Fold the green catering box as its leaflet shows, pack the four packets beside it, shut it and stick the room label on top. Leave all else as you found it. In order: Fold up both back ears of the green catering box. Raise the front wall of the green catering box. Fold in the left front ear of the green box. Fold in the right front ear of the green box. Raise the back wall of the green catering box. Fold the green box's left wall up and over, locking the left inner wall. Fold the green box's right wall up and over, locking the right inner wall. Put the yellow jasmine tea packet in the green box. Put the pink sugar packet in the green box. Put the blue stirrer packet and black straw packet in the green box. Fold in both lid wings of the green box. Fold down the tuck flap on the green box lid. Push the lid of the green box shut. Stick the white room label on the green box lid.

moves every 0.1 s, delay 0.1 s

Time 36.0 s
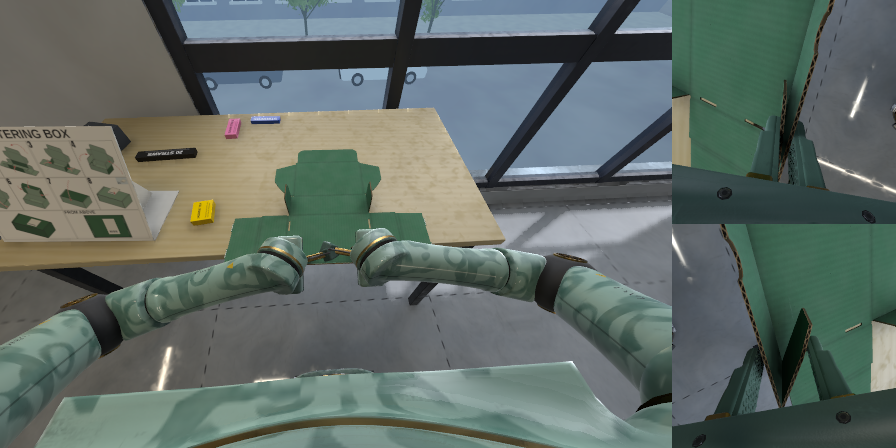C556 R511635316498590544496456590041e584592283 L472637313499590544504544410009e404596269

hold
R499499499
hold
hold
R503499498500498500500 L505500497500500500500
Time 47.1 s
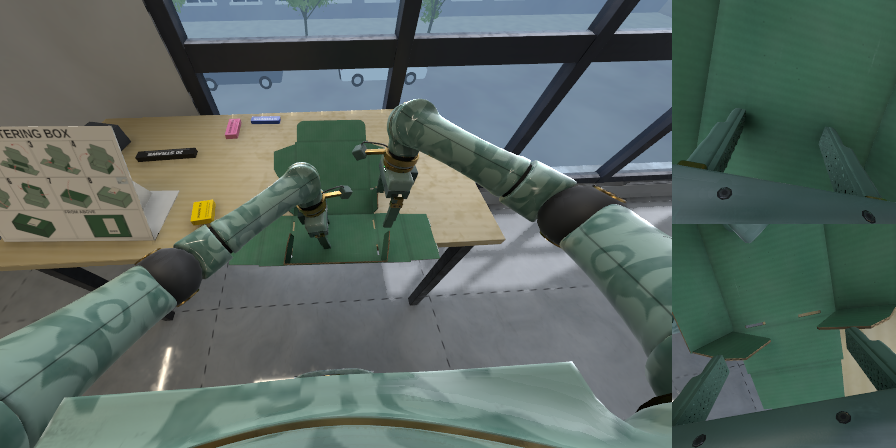C555 R525618344490599491498509600110e584571300 L489647341522598501506499400070e430590286

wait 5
R500501501
hold
hold
R499503516503501500500
R499505531507500500500
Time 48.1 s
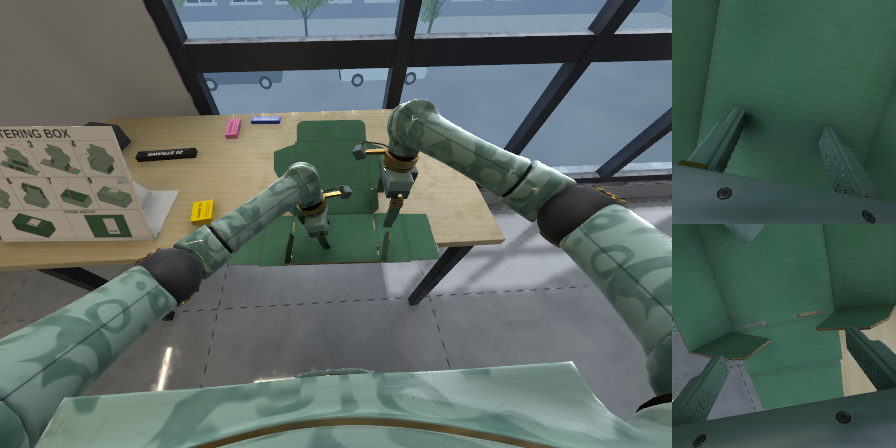C555 R524618345490599491498509600110e583571300 L489647341522598501506499400070e430590286

R500507534509500500500
R500510529509500500500
R500516519507500500500
R500521510505500500500
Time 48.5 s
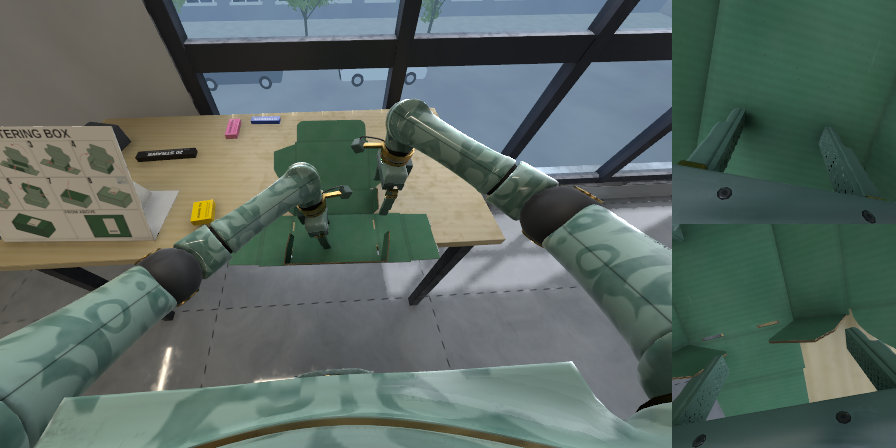C555 R524622357490599503498497600110e578572302 L489647341522598501506499400070e430590286

R500519501
R500512494
R500502488497500500500
R501496484494500500500
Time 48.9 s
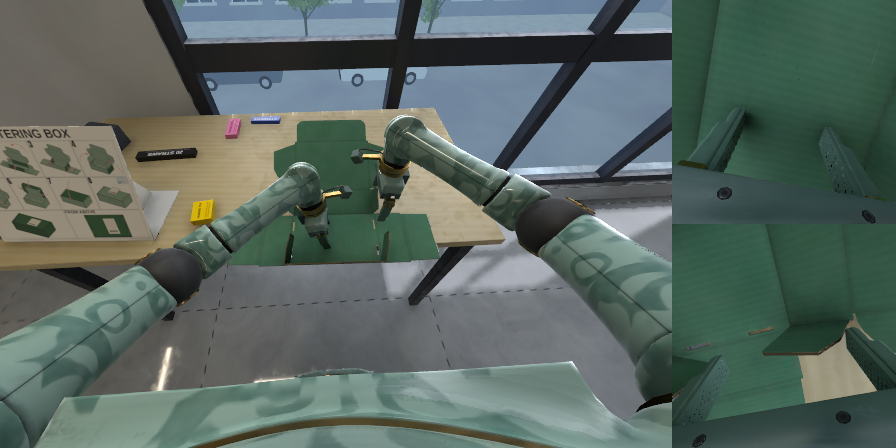C555 R524628357490599506498494600110e578576300 L489647341522598501506499400070e430590286

R502492480490499500500
R502491476487497500500
R502494475487496499500
R502498475488496499500
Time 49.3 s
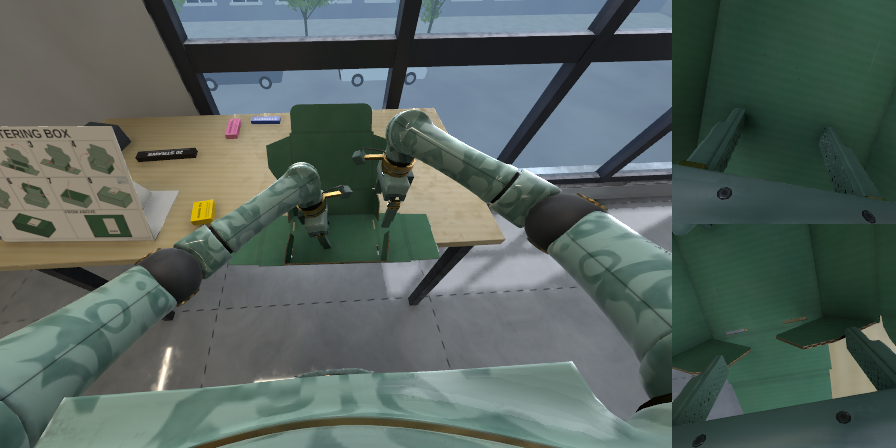C555 R525624347490599491495509600110e580574300 L489647341522598501506499400070e430590286

R503502476489497499500
R503506479491497499500
R501506487
R500504495497499500500
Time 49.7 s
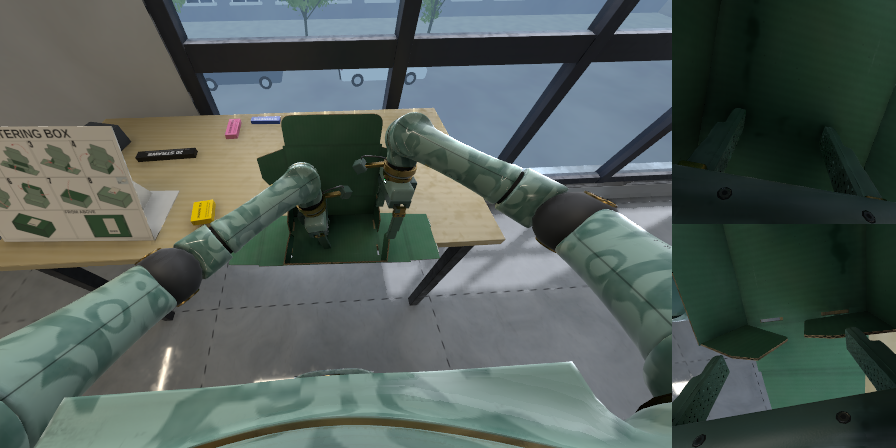C555 R526625338492597478491521597110e583573300 L489647341522598501506499400070e430590286

R500503500
hold
hold
R500508501506500501500e504511491
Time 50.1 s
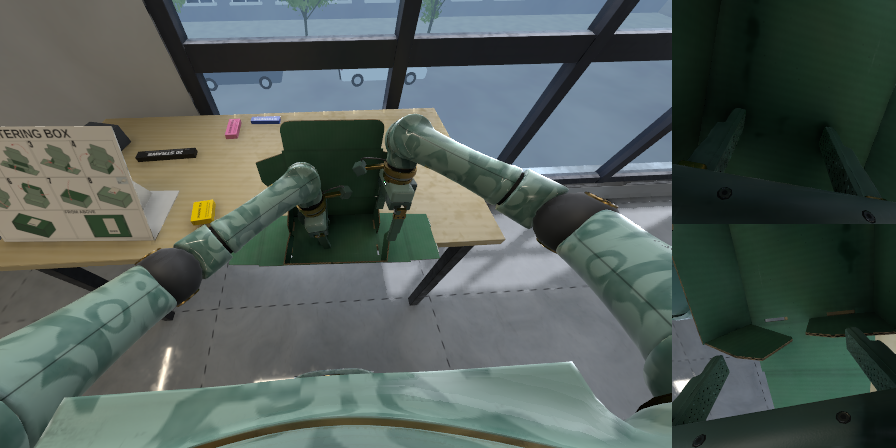C555 R526625337492597477490522597110e583573299 L489647341522598501506499400070e430590286

R500513501512501501500
R500511500509501501500
hold
R497508504500503500500
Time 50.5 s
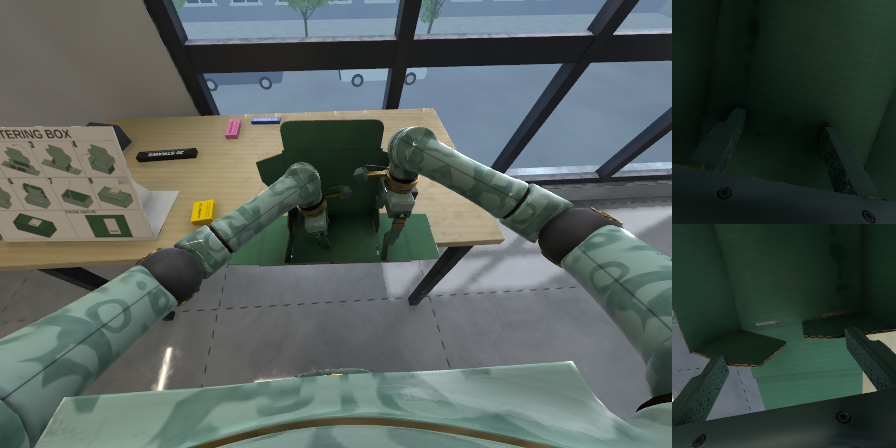C555 R526627337490599490491509599110e586577296 L489647341522598501506500400070e430590287

R494509506501506500487
R491510507503507500500
R488511507504506500491
R487514505506505500500
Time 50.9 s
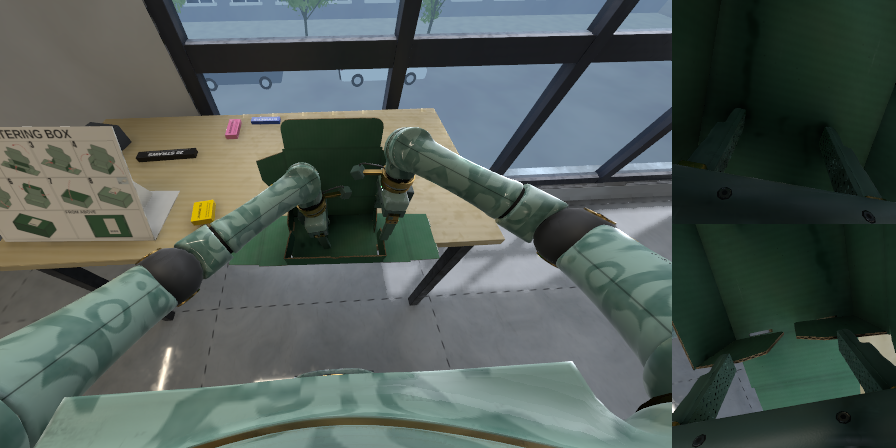C555 R523628339489599494499506600089e585578296 L489647341522598501506500400070e430590286

R488515504506504500500
R492515502503502499500
hold
hold
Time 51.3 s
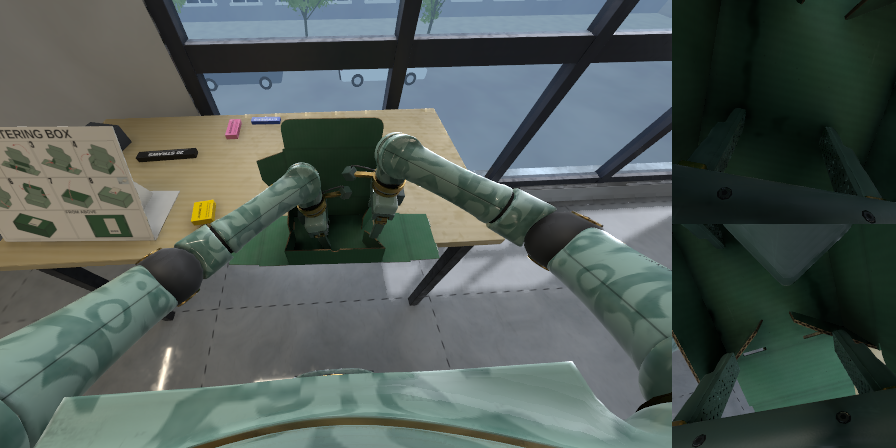C555 R519629341490599502504498600089e582580296 L489647341522598501506500400070e430590287

R501512500499500500500
hold
hold
R501513499 L499484500
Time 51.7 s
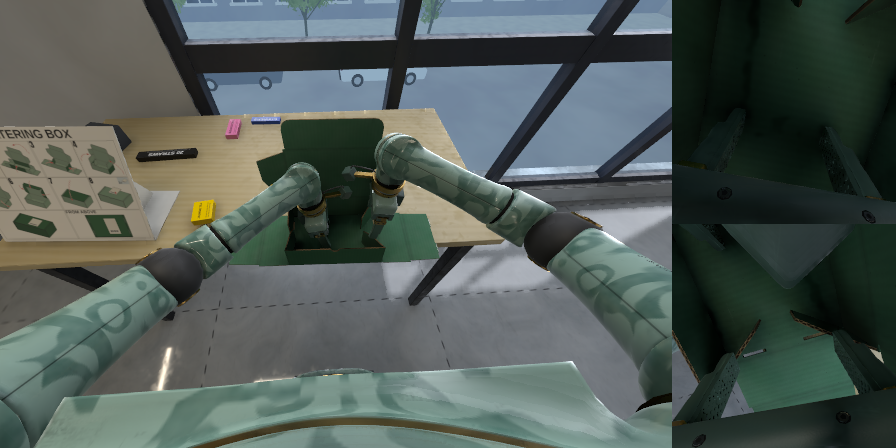C555 R519629341489599503504498600089e582580296 L489647341522598501506500400070e430590287

R501514499 L499458500
L500440501
L498442499501502500500
L488458497504510501500
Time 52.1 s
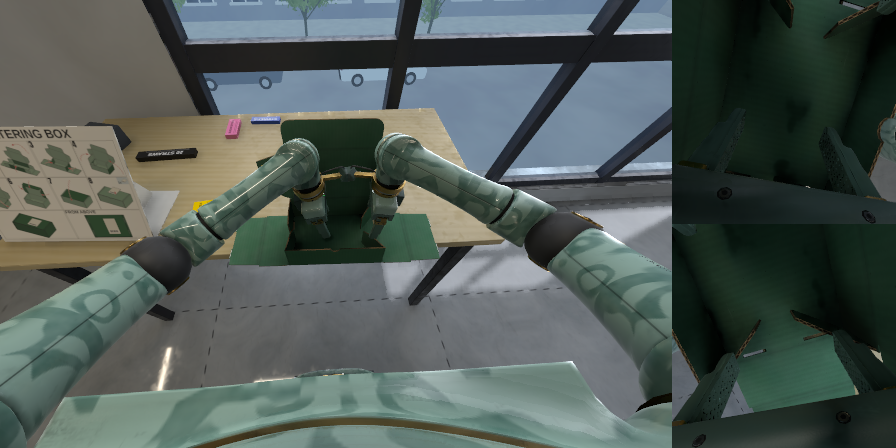C555 R519629341489599503504498600089e582580296 L489629340522598502506500400070e427586289

L477476494509519502491
L468490492513526503500
L463498490515530503489
L462501489515531503500
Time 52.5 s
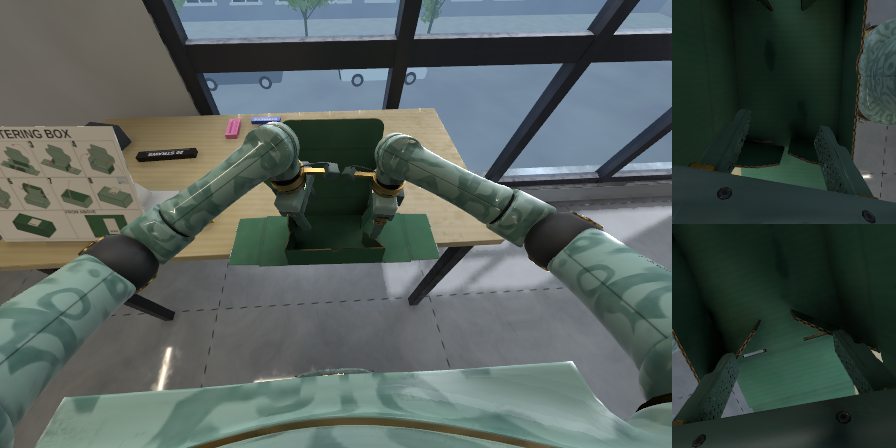C555 R519629341489599502504498600089e582580296 L478619337521597511475516404050e415583289

L462502489515531503488
L463502489515532502500e463510466
L463502489516532502488
L463502489516531503500
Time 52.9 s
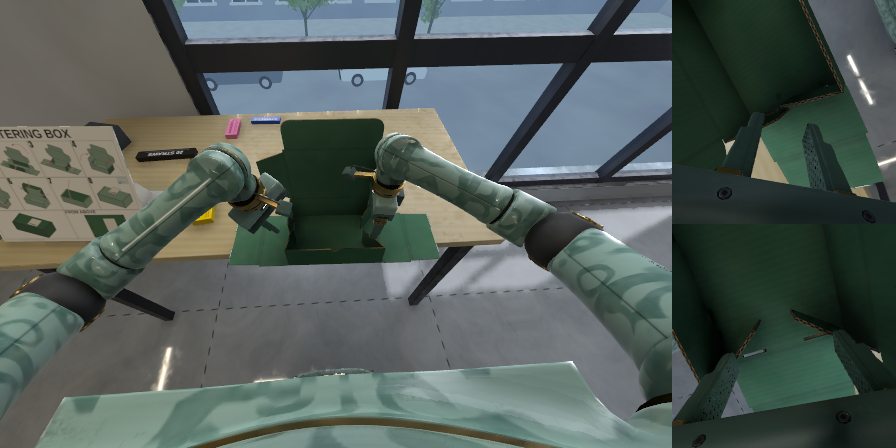C555 R519629341489599502504498600089e582580296 L461619332526594523435535433026e398587276

L464502489516531503489
L464502488516532503500
L464504488515530502491
L462515488509520497500e474490457
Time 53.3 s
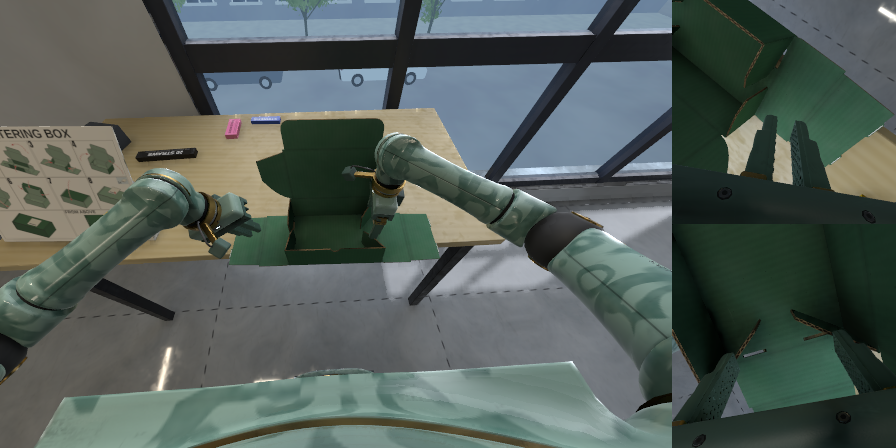C555 R519629341489599502504498600089e582580296 L445620326535588532412543480002e381586258

L461527489503509492495
L459535489499502488500
L458538490496499487500
L458539490495497486500
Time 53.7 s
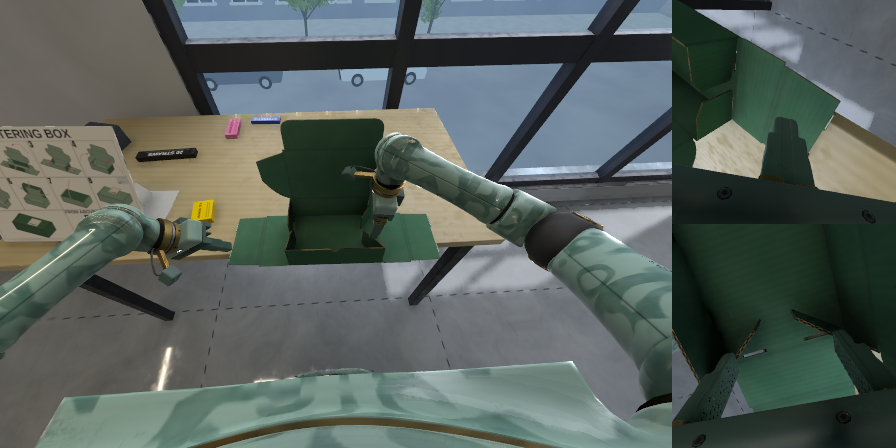C555 R519629341489599502504498600089e582580296 L427632321550581530417555492000e372582240

L461536491496497487500
L476523494498498492500
hold
hold
